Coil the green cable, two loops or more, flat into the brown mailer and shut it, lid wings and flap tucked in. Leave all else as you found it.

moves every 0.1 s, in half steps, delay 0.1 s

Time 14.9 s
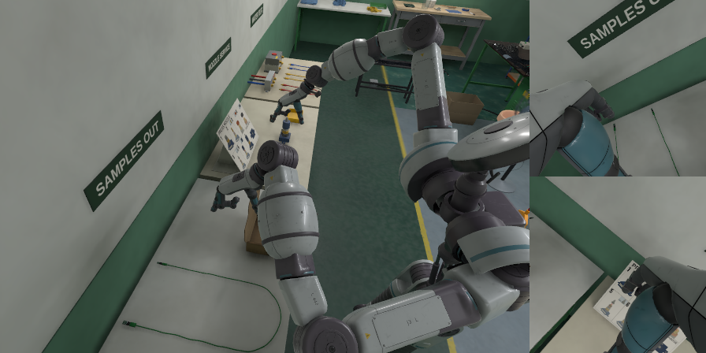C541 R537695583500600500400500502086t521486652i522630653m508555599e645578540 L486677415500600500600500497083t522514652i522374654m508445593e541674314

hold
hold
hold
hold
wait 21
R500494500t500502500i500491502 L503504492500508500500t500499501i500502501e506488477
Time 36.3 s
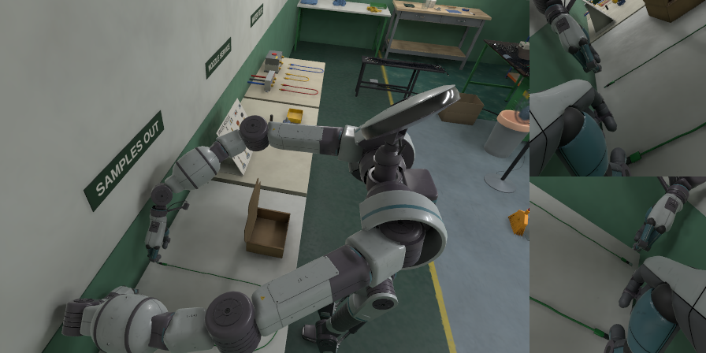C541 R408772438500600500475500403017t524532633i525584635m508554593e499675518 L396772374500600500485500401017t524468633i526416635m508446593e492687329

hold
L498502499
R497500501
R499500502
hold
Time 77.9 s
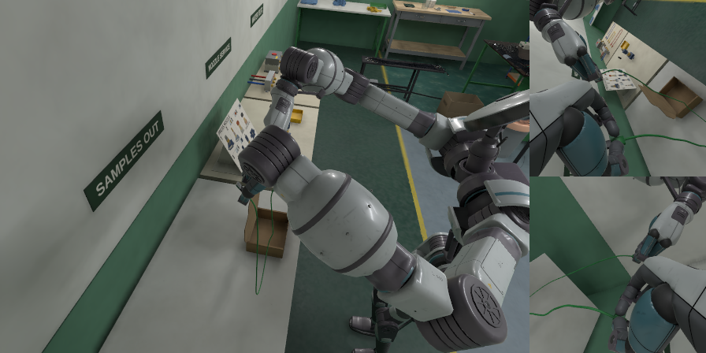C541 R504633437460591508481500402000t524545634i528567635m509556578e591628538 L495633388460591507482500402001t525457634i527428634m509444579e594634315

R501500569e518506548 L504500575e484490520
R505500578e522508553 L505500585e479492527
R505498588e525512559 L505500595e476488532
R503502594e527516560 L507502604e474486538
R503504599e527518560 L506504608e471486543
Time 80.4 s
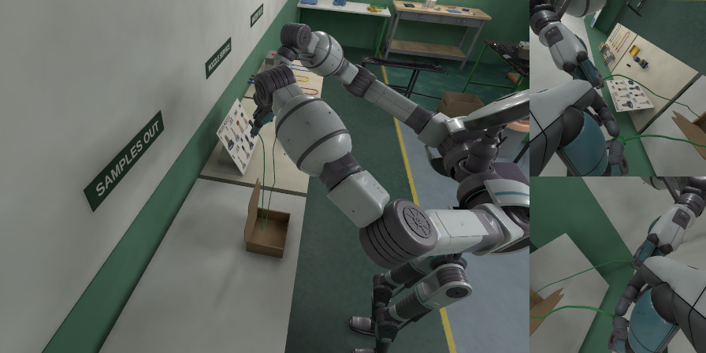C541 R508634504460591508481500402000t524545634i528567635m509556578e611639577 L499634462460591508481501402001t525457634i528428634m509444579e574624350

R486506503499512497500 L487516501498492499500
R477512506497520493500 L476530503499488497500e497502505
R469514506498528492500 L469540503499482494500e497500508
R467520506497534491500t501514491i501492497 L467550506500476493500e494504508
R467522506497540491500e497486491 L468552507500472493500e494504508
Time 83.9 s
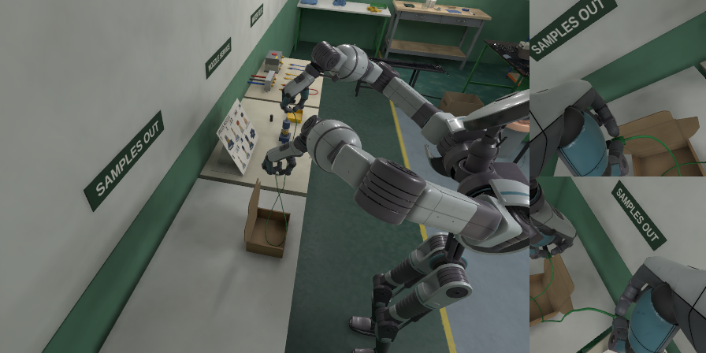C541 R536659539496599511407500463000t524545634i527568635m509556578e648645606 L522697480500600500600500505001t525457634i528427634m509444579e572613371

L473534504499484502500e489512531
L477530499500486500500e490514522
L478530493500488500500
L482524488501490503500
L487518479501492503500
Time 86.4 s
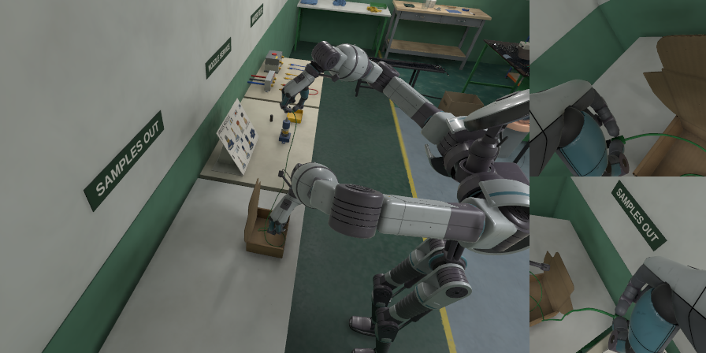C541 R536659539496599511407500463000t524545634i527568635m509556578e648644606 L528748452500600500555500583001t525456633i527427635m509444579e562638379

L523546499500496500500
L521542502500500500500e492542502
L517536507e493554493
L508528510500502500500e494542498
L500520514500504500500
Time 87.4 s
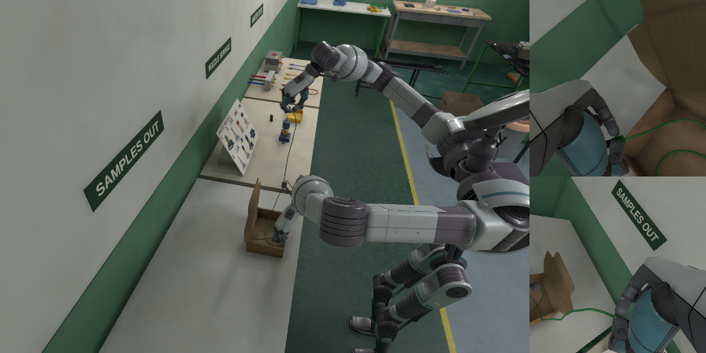C541 R536659539496599511407500463000t524545634i527568635m509556578e648645606 L533765456500600499555500584001t526456633i527427635m509444579e559653384

L484528528502498501500
L485538529502494501500
L488546528502492501500e498534542
L490552525499492502500
L493554524499490502500
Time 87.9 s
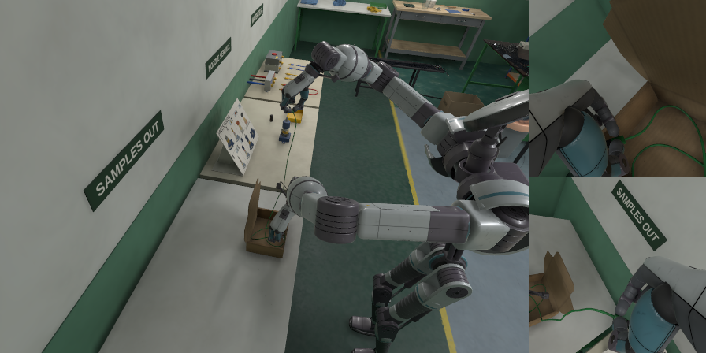C541 R536659539496599511407500463000t524545634i527568635m509556578e648645606 L529774464501600500552500585001t526456633i527427635m509444579e558661393

L497554522502490501500e502562526
L496546519502492501500e502566511
L497534512500494500500e503550509
L500526507500496500500
L499510504501498503500t500489495i501510494
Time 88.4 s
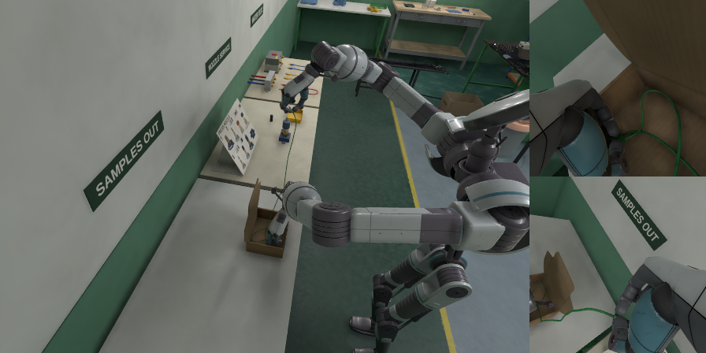C541 R536659539496599511407500463000t524545634i527568635m509556578e648645606 L527787470501600499545500589001t526456633i527427635m509444579e558676400

hold
hold
hold
hold
hold
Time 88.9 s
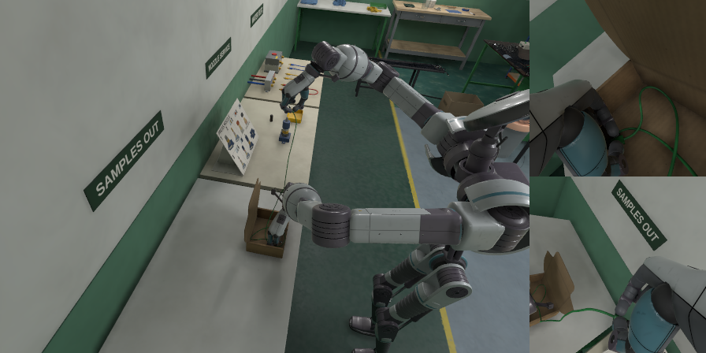C541 R536659539496599511407500463000t524545634i527568635m509556578e648645606 L527789470500600500544501590001t524457634i527427634m509444579e559677400

hold
Lt501494497i501505498
Lt500499500i500501500
Lt500501500i500499500
hold
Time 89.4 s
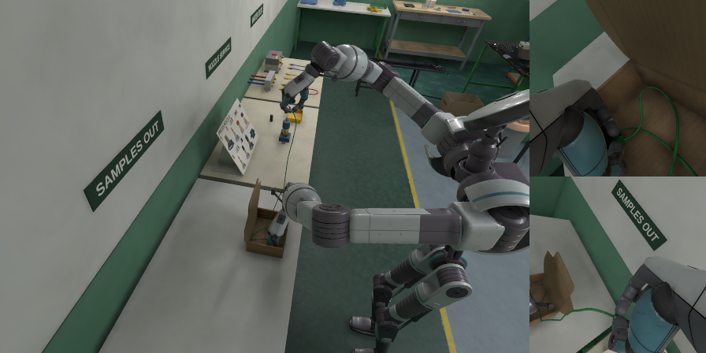C541 R536659539496599511407500463000t524545634i527568635m509556578e648645606 L527789470500600500544501590001t524457634i527427634m509444579e559677400

Lt500502500i500498500
Lt500505500i499495501m500501505
Lt500506500i499494501m500500507
Lm500500507
Lt500502499m500500507
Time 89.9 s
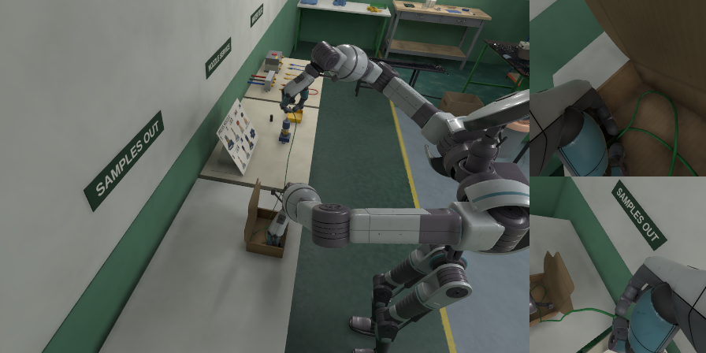C541 R536659539496599511407500463000t524545634i527568635m509556578e648645606 L527789470500600500544501590006t524460634i527424634m509445582e559677400

Lm500501506
L500496500m500501505
L499488502500498500500
L499476502
L501462503
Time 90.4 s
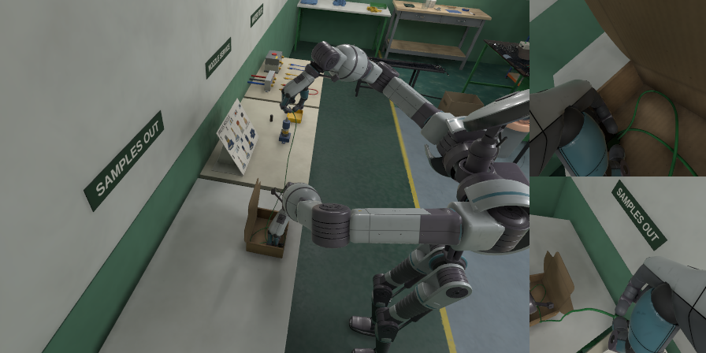C541 R536659539496599511407500463000t524545634i527568635m509556578e648645606 L527788470500600500544501590010t524464633i526420635m509446592e559676400

L502448501500502500500e497464491
L502438497500506500500e497454483
L503428492499512497500e496446473
L503422485499520497500e499440463
L504418481500528500500e502432451
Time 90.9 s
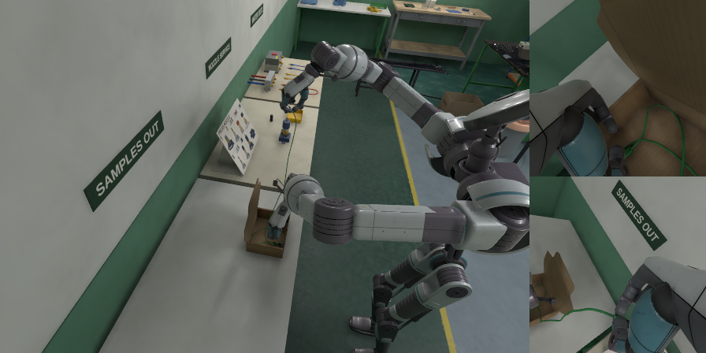C541 R536659539496599511407500463000t524545634i527568635m509556578e648645606 L528773470500600500548500588010t524464633i526420635m509446592e558666396

L502414475500536500500e507426440
L504414469501544498500t500503500i499496500e514426427
L504416462501552498500t500507501i499493500e519426411
L505420457500560500500t500510501i499490500e527428400
L504430455498568499500t500508500e535438388
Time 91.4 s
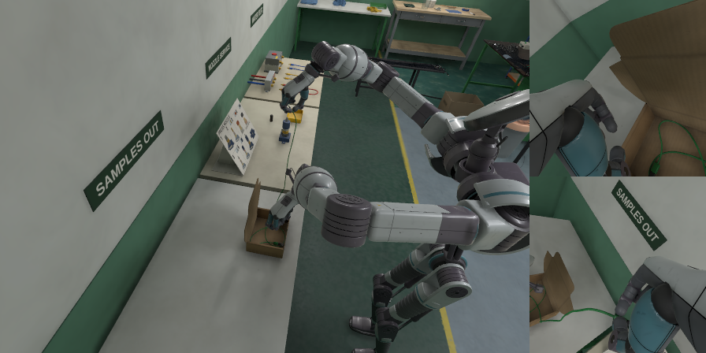C541 R536659539496599511407500463000t524545634i527568635m509556578e648644606 L528750463499600500576500565015t524467633i526417635m509446592e560646378

L499432451501574498500e546446372
L497438444501580498500e558458358
L493446442501584498500e569474353
L489450444501582498500e575484362
L488458443504578498500e576492378
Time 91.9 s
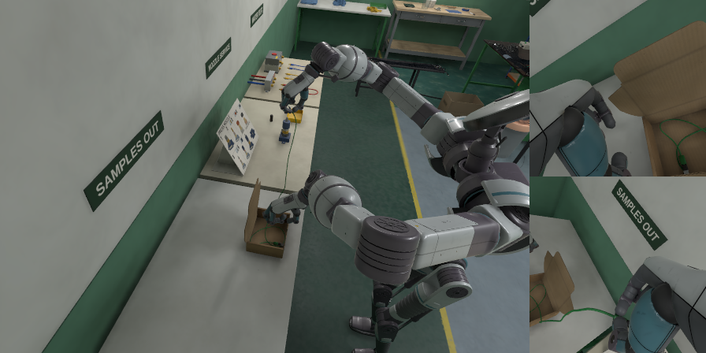C541 R536659539496599510407500463000t524545634i527568635m509556578e648645606 L529733449499600499600501499026t524474633i525410635m509446592e573633344

L486470449504568498500e564498406
L483476457502558497500e552492431
L483478462501552498500e543480454
L484480463501550498500e538482463
L484480463503546499500e531498465
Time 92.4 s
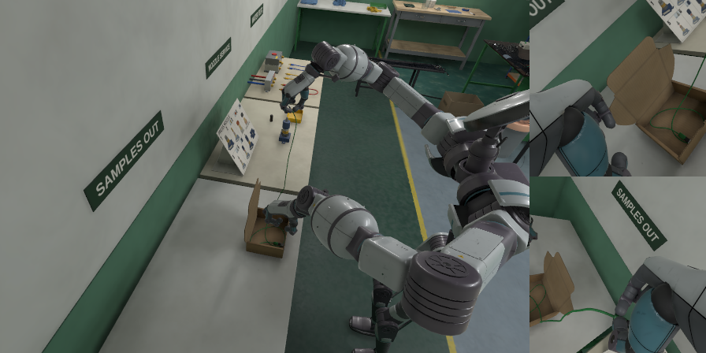C541 R536659539496599511407500463000t524545634i527568635m509556578e648645606 L526724437499600499581500441026t524474633i525410635m509446592e589630322

L484484463501544498500e522526464
L484486463501542498500e516554462
L484486467501540498500e513556467
L487490469501536498500
L492492480501526498500
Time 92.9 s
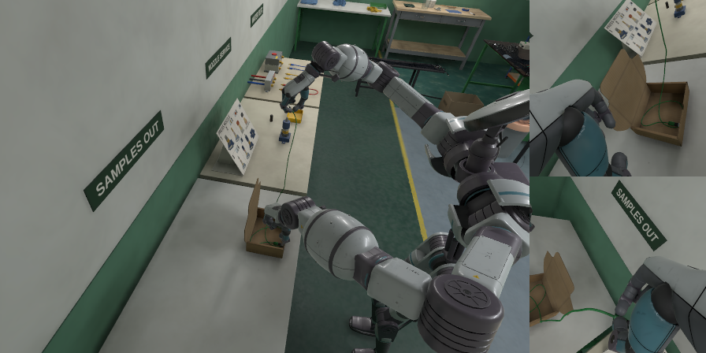C541 R536659539496599511407500463000t524545634i527568635m509556578e648644606 L522719427499600500551500414026t524474633i525410635m509446592e595637313

hold
hold
hold
hold
hold
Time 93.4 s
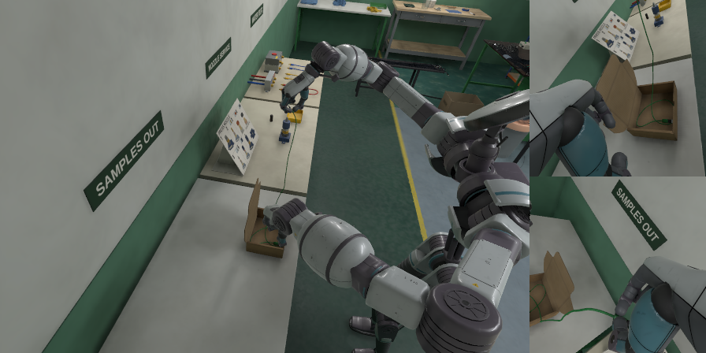C541 R536659539496599511407500463000t524545634i527568635m509556578e648644606 L521718425500600500541501409026t524474633i525410635m509446592e595641311

hold
R498500499500502500500
R496498495
R494496491500502500500
R490494486498504499500
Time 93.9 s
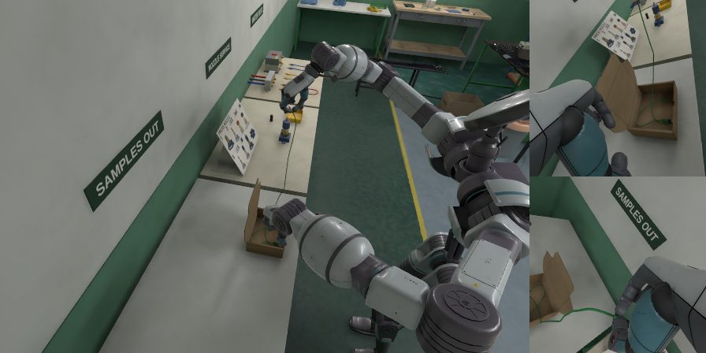C541 R535659539496599511407500464000t524545634i527568635m509556578e647644606 L521718425500600500541501409026t524474633i525410635m509446592e595641311

R489492478498506499500t502514491
R486492467498506499500
R488490458500506500500
R488490450499506502500
R488488439497506501500
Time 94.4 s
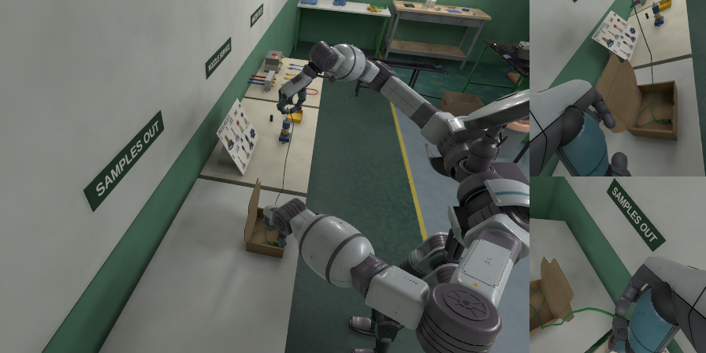C541 R532657532497600510405500469000t524545634i527568635m509556578e641642602 L521718425500600500541500409026t524474633i525410635m509446592e595641311

R490488430498506499500e458476469 L500500500
R491488421498506499500e456472465
R491490414497506501500e454476461
R492492409497506501500e452478457
R493496411500506500500e451478455
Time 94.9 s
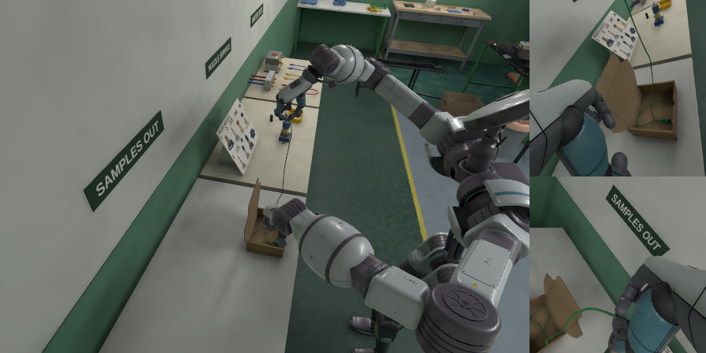C541 R529654512498600508403500474000t524545634i527568635m509556578e630637594 L521718425500600500541500409026t524474633i525410635m509446592e595641311

R493506415498508499500e451482455
R490510418497508501500e456488458
R490514426497508501500e459494460
R490520433496510499500e464494461
R488532446496512499500
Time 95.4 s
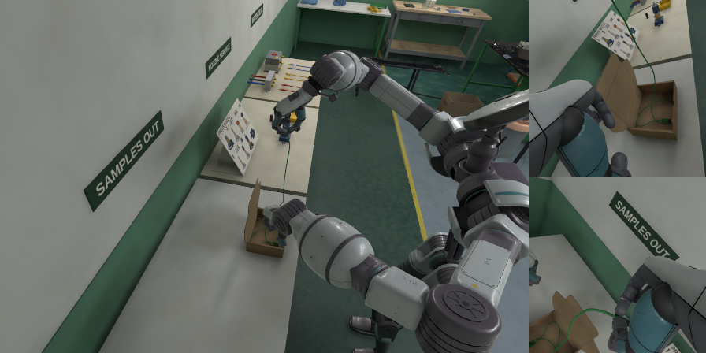C541 R527655490499600506402500481000t524545634i527568635m509556578e617632582 L521718425500600500541500409026t524474633i525410635m509446592e595641311

R486538457494514501500
R485544468494514501500
R485548475496516499500
R483548489496518499500
R481550499494518501500e491518496
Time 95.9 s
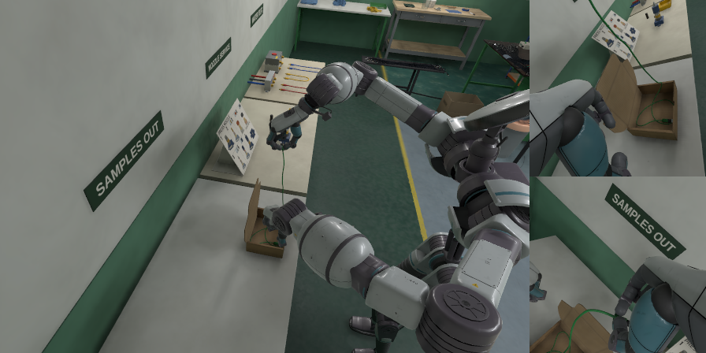C541 R524664479500600502400500493000t524545634i527568635m509556578e610635574 L521718425500600500541500409026t524474633i525410635m509446592e595641311

R483554510497520501500e494516498
R484552520500522500500e496516499
R482552529500524500500e496518502
R484556535500526500500e498520506
R489560538500528500500
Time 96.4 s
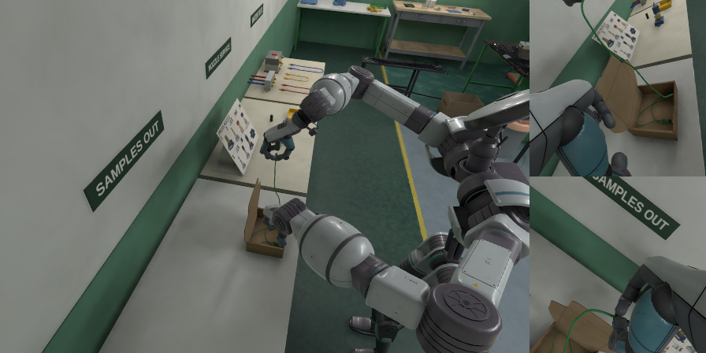C541 R519678481500600500401500512000t524545634i527568635m509556578e608639574 L521718425499600500541501409026t524474633i525410635m509446592e595641311

R493554539501530503500
R500558539502532501500
R508560534500536500500
R515560527500538500500e495518497
R523564520503540499500e491516492
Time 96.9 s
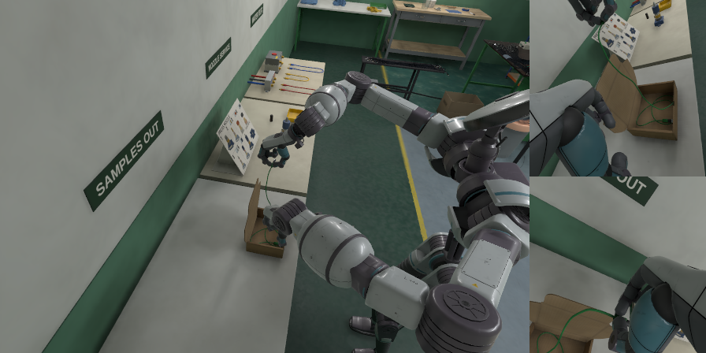C541 R517694491500600499408500539000t524545634i527568635m509556578e608646576 L521718425500600500541500409026t524474633i525410635m509446592e595641311

R530566513503542499500e486522488
R537570510501542498500e485530487
R542570507501542498500e483534486
R543570505501540498500e484532484
R544574503501538498500e485512483
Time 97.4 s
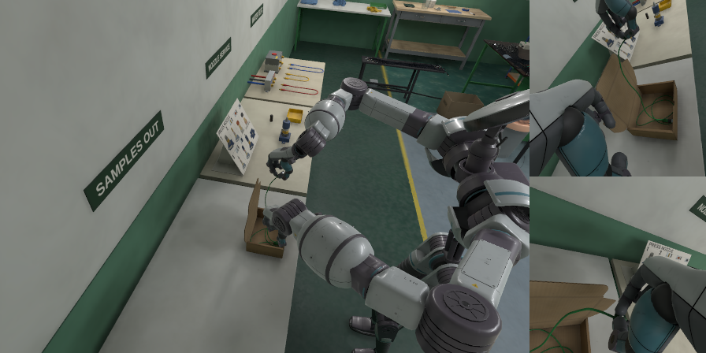C541 R526713496499600500432500574000t524545634i527568635m509556578e605653574 L521718425500600500541501409026t524474633i525410635m509446592e595641311

R543572505501534498500e488486482
R540570508501528498500e492484487
R538572511501522498500e495510494
R534572514501518498500e499532502
R529572518500514500500e501540506
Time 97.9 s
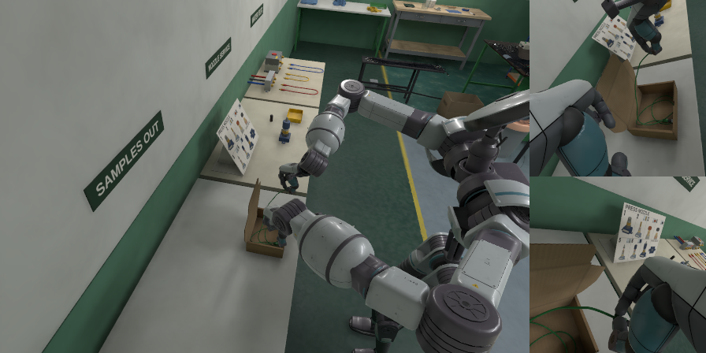C541 R537733498500600500457500590000t524545634i527568635m509556578e603655571 L521718424500600500541501409026t524474633i525410635m509446592e595641311

R524568519500512500500e503538507
R521568515499510497500e502540504
R513560509500508500500e502534501
R510560507500508500500e498534496
R504558501500508500500e494534491
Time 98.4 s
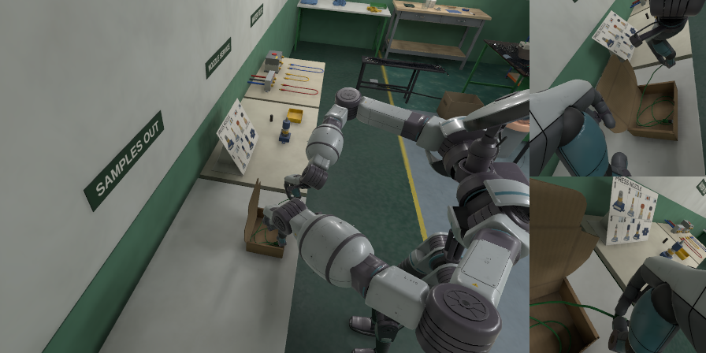C541 R543749502500600500466500594000t524545634i527568635m509556578e603665572 L521718425499600500541501409026t524474633i525410635m509446592e595641311

R499554494500510500500e491534484
R494546491500510500500e487532479
R492544487500512500500e485530475
R490540483500512500500
R485532480500510500500
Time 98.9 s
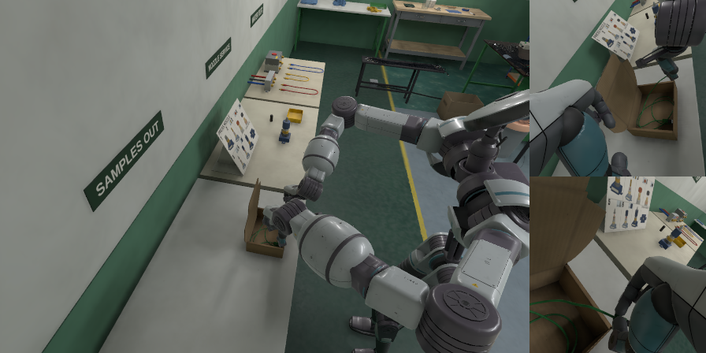C541 R543765501500600500476500597000t524545634i527568635m509556578e600674568 L521719425500600500541500409026t524474633i525410635m509446592e595641311

R485528480500510500500
R482526480500508500500
R481518482499506502500
R484514482499504502500
R484510484500504500500
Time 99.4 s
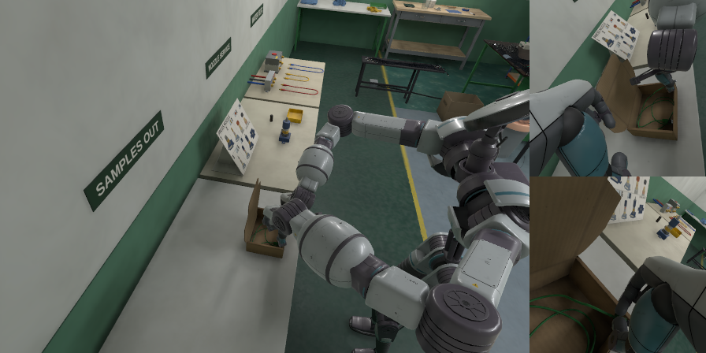C541 R538773495500600500484500599000t524545634i527568635m509556578e596680560 L521718425500600500541500409026t524474633i525410635m509446592e595641311

R484508484
R485510487
R485512487e491500482
R486514488
R488516489
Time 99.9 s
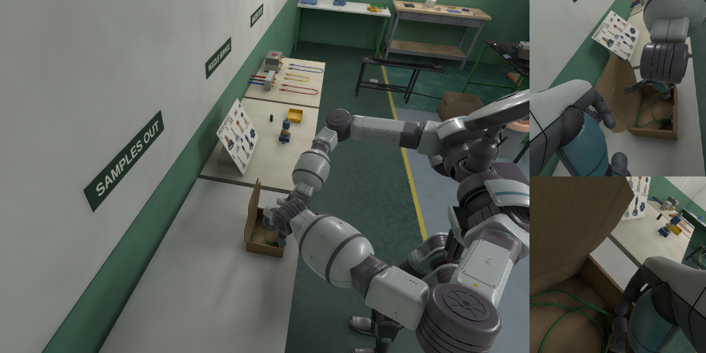C541 R534776491501600500486500599000t524545634i527568635m509556578e593682554 L521718425500600500541500409026t524474633i525410635m509446592e595641311

R492524490
R493528488
R494530491
R496530492
R497530493501502503500
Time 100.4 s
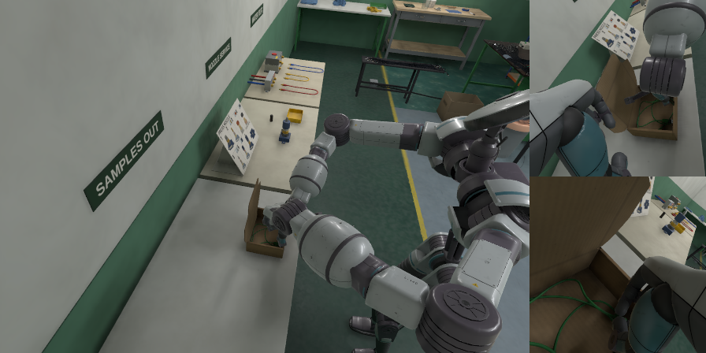C541 R532781489501600500486500599000t524545634i527568635m509556578e592686550 L521718425500600500541500409026t524474633i525410635m509446592e595641311

R497528493
R498520496e495508489
R498512499e497502493
R500506500e499502497
Re498500499
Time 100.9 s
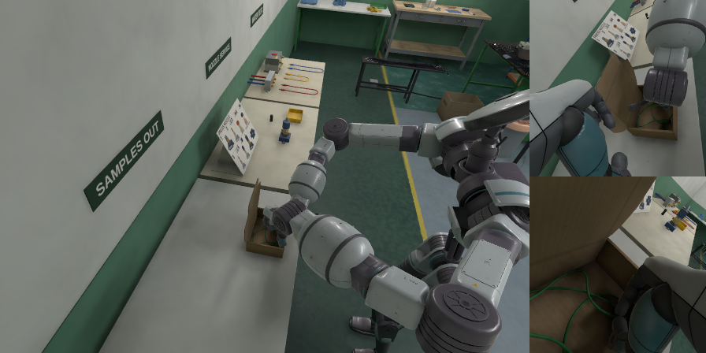C541 R531788487500600500487500599000t524545634i527568635m509556578e591690547 L521719425500600500541500409026t524474633i525410635m509446592e595641311

hold
hold
hold
hold
hold
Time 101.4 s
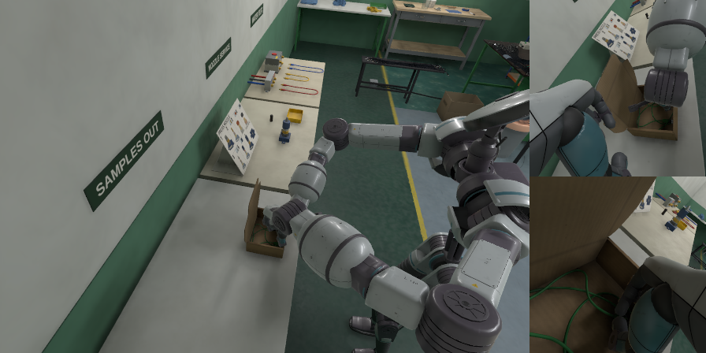C541 R531788487500600500487500599000t524545634i527568635m509556578e591690547 L521718425500600500541501409026t524474633i525410635m509446592e595641311

Rt501508496i501496499
Rt500499500i500499500
Ri500501500
Rt500499500
Rt500499500i500502500
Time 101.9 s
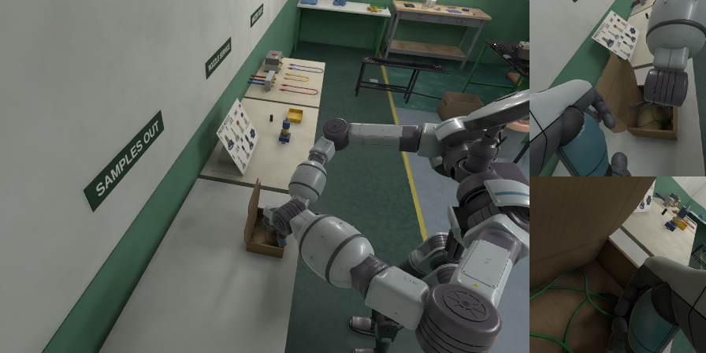C541 R531788487500600500487500599000t524544634i527568635m509556578e591690547 L521718425500600500541501409026t524474633i525410635m509446592e595641311

Rt500498500i500502500
Rt500495500i499505500m500500501
Rt501493500i499509500m500499506
Rt501494499i499509500m500500507
Rt500497499m500500507
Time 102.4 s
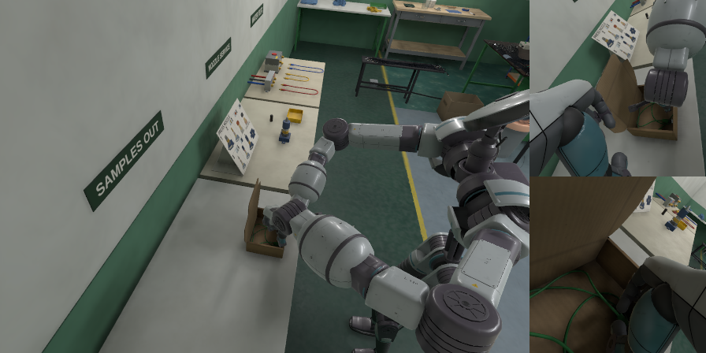C541 R531788487500600500487500599007t524538634i527576635m509555582e591690547 L521718425500600500541501409026t524474633i525410635m509446592e595641311

Rm500500507
Rm500499506
R500496500t500501500m500499505
R499488497500502500500
R499476497
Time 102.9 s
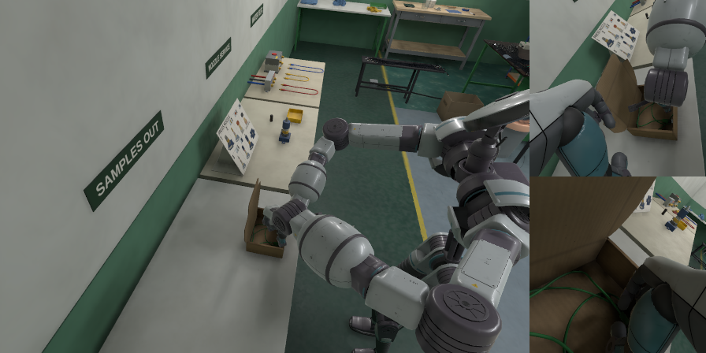C541 R531788487500600500487500599010t524537633i526580635m509554592e591690547 L521718425500600500541501409026t524474633i525410635m509446592e595641311

R499462497
R502448501501498498500
R503436502499494497500e502458518
R504426508500486500500e505446528
R508418513500478500500e510440538
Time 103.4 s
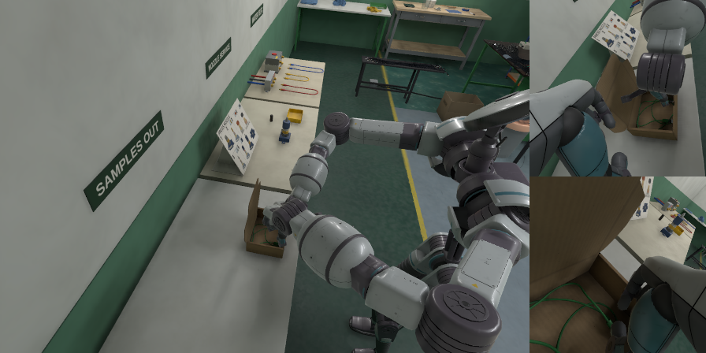C541 R531775487500600500484500599010t524537633i526580635m509554593e591684550 L521718425500600500541501409026t524474633i525410635m509446592e595641311

R514420519500470500500e517440550
R513416523498464499500e525434559
R514412529501456498500t500496500i499503500e537428566
R516414533501446498500t500492500i499507500e549428574
R521424536500438500500t501489502i499510500e561434585
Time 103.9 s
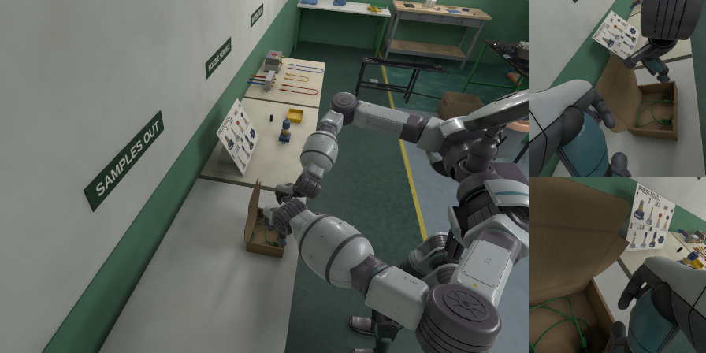C541 R534752493500600501452499588012t524535633i526582635m509554593e597666563 L521718425500600501541501409026t524474633i525410635m509446592e595641311

R521430541498434499500t500492500e574442594
R517432546498428499500e590450598
R513436548498420499500t500499499e607458599
R513444552498418499500e616470596
R511454556497418501500e618482590
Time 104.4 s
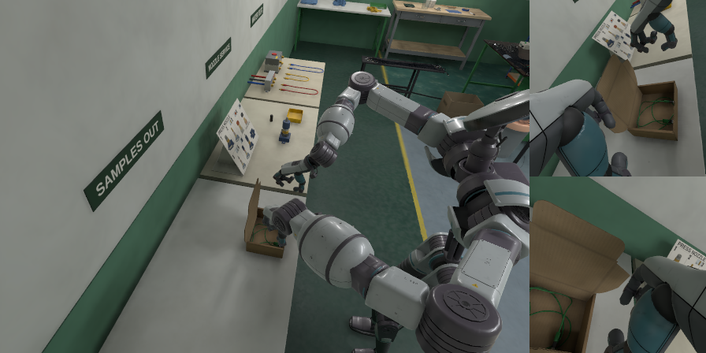C541 R539733504500600501408500538026t524526633i525590636m509554593e618651587 L521718425500600501541501409026t524474633i525410635m509446592e595641311

R508460556497422501500e611490576
R503468553497432501500e591490555
R499470548497440501500e572478537
R500478546497444498500e557486527
R499480548497448498500e546498522
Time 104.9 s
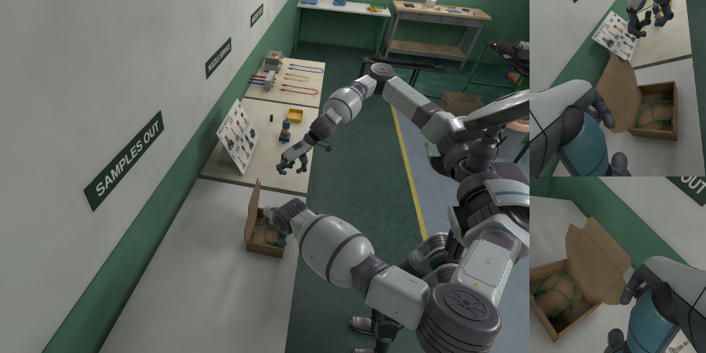C541 R541724518500600501403500474026t524526633i525591636m509554593e644646604 L521719425500600500541500409026t524474633i525410635m509446592e595641311

R496478548498450499500
R497484547498450499500
R496484541498456499500
R496486534498466499500
R496494519498478499500
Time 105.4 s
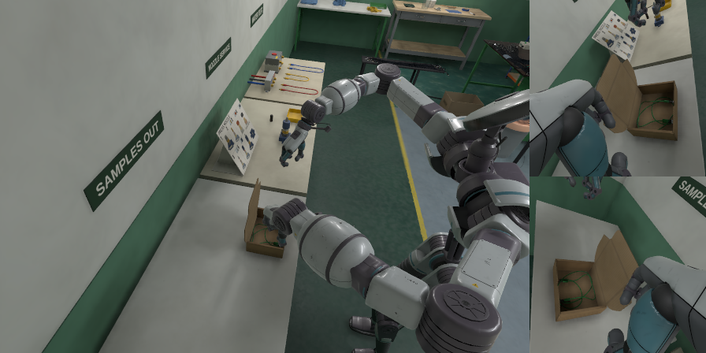C541 R541719529499600501424500435026t524526633i525591636m509554593e653647609 L521718425500600500541501409026t524474633i525410635m509446592e595641311

hold
hold
hold
hold
R501500503 Lt500501503i499497504m500500503
Lt501509513i500487515m499496522
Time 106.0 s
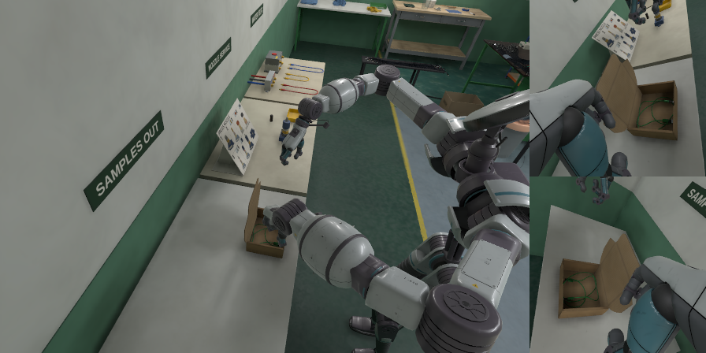C541 R541718531500600500429500430026t524526633i525591636m509554593e653649609 L521718425500600500541501409026t524474633i525410635m509446592e595641311

Lt502525519i502472519m497480546
Lt498531515i504469512m497442554
Lt499528505i505477502m498430536
Lt497515500i504490499
Lt498507499m501476501
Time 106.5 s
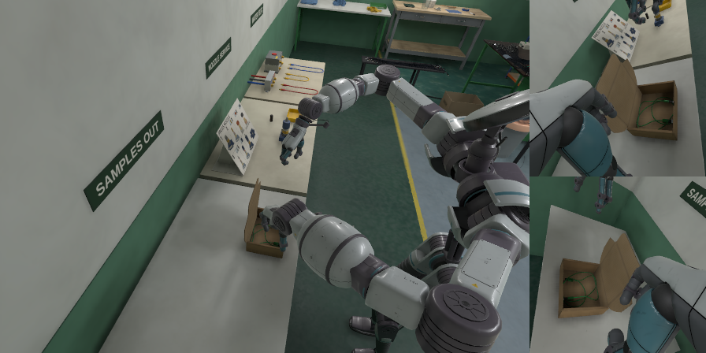C541 R541718531500600500429500430026t524526633i525591636m509554593e653649609 L521718425500600500541500409102t523507653i528373654m505394654e595641311

hold
hold
Lm500499500
Rt500498503i499503504m499500503
Rt500490513i499513514m499504522
Rt500476519i502528518m498520546
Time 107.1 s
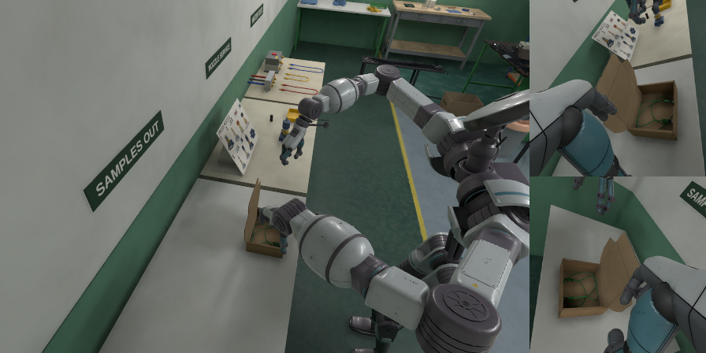C541 R541718531500600500429500430027t524525634i525591637m509554593e653649609 L521718425500600500541501409119t521513652i530370653m506370655e595641311

Rt501467514i504530512m497558554
Rt498474506i506523503m498570537
Rt497486500m500552513
Rt497494499m500524500
Rt499497499
